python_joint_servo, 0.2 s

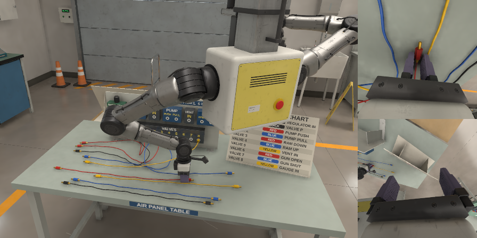R joints 8 114 8 127 119 -88 37, 326 -402 525, 0 0 -100, 0 -100 0, 94. L joints 53 40 -126 125 28 -64 -11, 177 163 14, -5 -6 -100, -86 51 1, 18. Torso joints 523. Base. Camera -764 652 828, 82 -39 -43, -42 -91 3
right.servo_j([0.142, 1.994, 0.145, 2.215, 2.081, -1.544, 0.638])
right.gripper.move(0.094)
left.servo_j([0.919, 0.691, -2.203, 2.189, 0.485, -1.123, -0.197])
left.gripper.move(0.018)
torso.move(0.523)
base.move(0.000, 0.000, 0.000)

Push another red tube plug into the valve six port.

right.servo_j([0.141, 1.996, 0.147, 2.212, 2.081, -1.544, 0.636])
left.servo_j([0.915, 0.688, -2.202, 2.181, 0.473, -1.125, -0.194])
left.gripper.move(0.000)
